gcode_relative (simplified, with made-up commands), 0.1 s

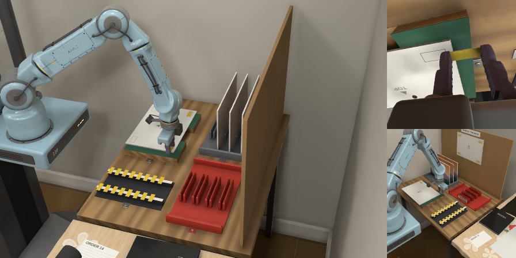R 538 170 70, 1 0 -100, 0 -100 0, 33. Base. Camera 1089 -1114 1181, -27 75 -60, 95 31 -4

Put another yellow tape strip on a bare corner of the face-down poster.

G91 G1 X-4.5 Y11.7 Z-0.2 A0.0 B0.0 C0.0 S29.6
